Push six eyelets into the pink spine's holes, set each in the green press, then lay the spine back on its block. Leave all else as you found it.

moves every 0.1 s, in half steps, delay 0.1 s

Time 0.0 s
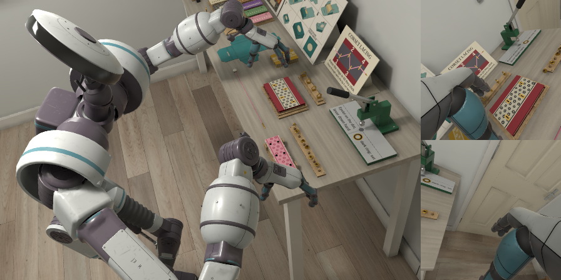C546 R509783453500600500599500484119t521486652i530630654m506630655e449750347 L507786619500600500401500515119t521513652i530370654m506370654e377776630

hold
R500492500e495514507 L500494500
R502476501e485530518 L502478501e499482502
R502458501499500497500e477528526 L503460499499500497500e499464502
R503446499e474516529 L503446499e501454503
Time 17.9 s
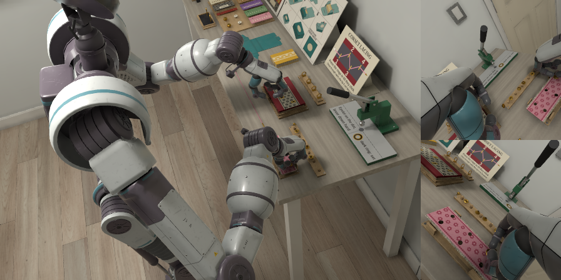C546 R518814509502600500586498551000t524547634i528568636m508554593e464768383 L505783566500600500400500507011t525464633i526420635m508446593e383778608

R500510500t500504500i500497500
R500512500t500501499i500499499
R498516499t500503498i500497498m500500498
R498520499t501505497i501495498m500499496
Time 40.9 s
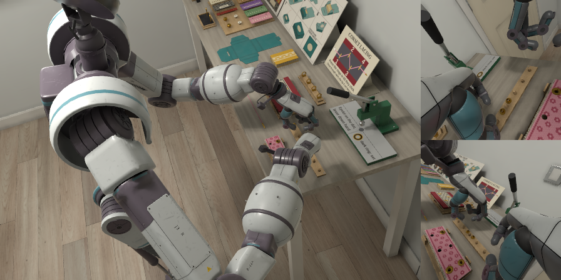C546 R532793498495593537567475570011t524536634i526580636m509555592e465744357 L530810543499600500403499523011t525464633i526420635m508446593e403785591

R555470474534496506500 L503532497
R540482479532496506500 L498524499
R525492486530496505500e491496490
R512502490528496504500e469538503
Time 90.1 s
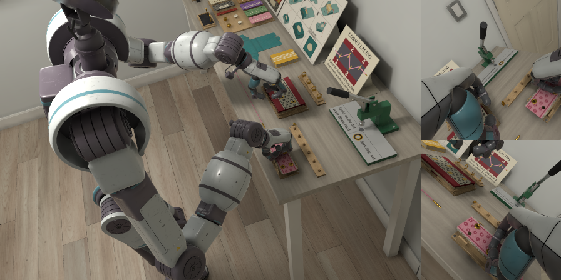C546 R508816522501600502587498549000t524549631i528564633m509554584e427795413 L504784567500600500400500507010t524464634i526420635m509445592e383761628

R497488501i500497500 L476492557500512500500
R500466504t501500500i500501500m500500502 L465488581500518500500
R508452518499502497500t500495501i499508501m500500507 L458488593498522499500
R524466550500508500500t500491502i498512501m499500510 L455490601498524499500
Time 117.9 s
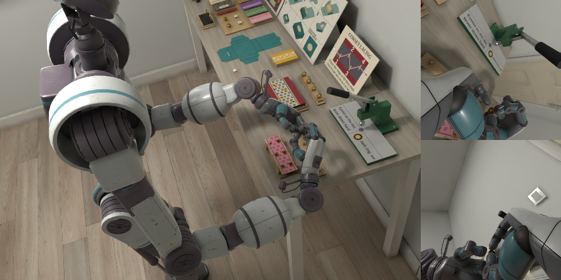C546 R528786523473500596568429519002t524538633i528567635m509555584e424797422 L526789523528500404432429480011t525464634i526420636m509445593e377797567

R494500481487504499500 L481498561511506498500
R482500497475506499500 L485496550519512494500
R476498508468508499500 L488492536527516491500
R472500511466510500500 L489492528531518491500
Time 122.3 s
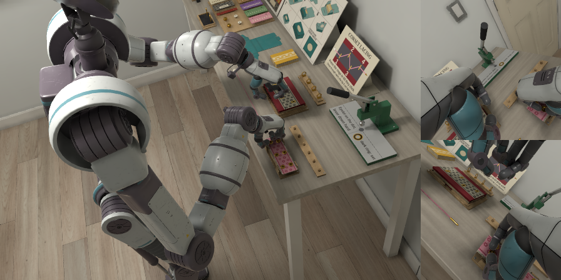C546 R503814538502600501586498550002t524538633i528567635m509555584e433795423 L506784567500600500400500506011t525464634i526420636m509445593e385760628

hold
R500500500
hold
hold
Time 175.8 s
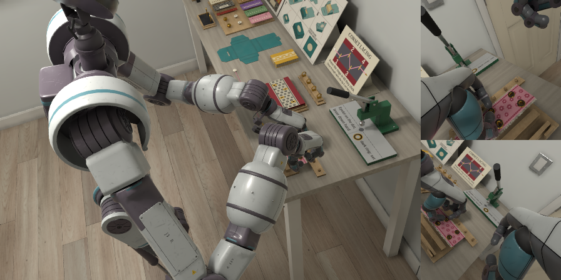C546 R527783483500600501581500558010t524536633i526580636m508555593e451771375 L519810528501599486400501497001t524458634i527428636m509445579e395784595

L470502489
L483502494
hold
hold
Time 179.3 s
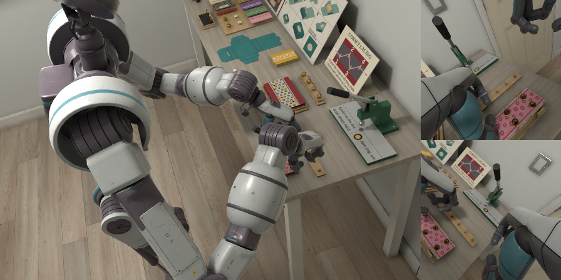C546 R528783483500600501581500558010t524536633i526580636m508555593e451771375 L511801537499599488400499501010t524463634i526420636m509446593e391777608

L481448589511504500500
L481452585511504500500
L482456575509504499500
L486462565508504501500
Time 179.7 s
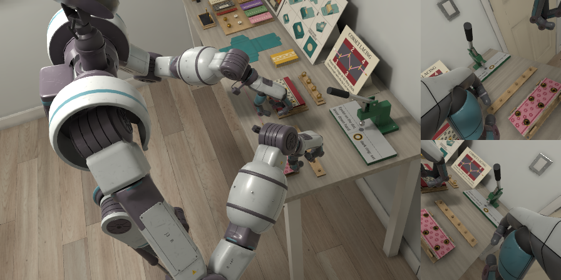C546 R527783483500600501581500558010t524536633i526580636m508555593e451771375 L507791554500600495400500504010t524463634i526420636m509446593e388770618

L489472551506502500500
L492480538
R500500500 L495490519502500501500
L500496506
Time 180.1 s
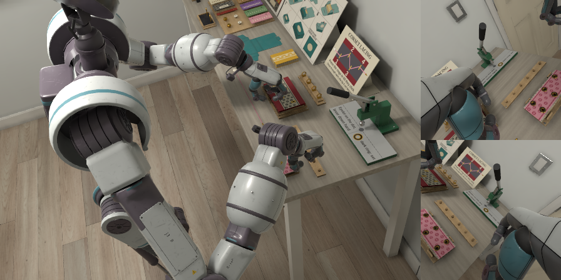C546 R527783483500600501581500558010t524536633i526580636m508555593e451771375 L504784566501600499400501505010t524463634i526420636m509446593e383762627

hold
hold
hold
hold
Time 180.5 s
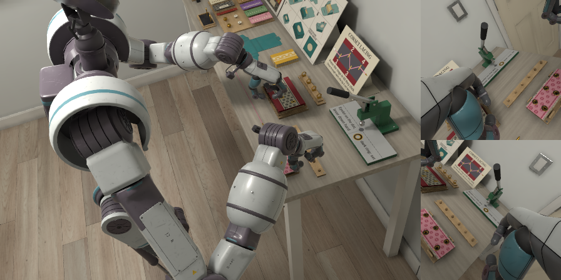C546 R527783483500600501581500558010t524536633i526580636m508555593e451771375 L504784566500600500400500506010t524463634i526420636m509446593e384762627

hold
hold
hold
hold
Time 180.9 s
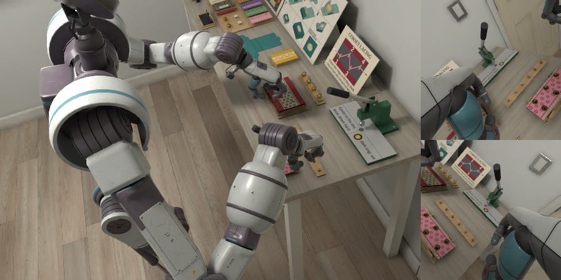C546 R527783483500600501581500558010t524536633i526580636m508555593e451771375 L504784566500600500400500506010t524463634i526420636m509446593e384762627

hold
hold
hold
hold
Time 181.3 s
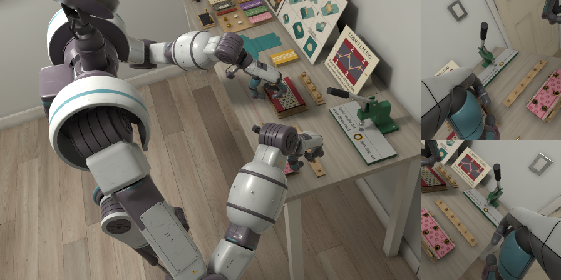C546 R527783483500600501581500558010t524536633i526580636m508555593e451771375 L504784566500600500400500506010t524463634i526420636m509446593e384762627

done
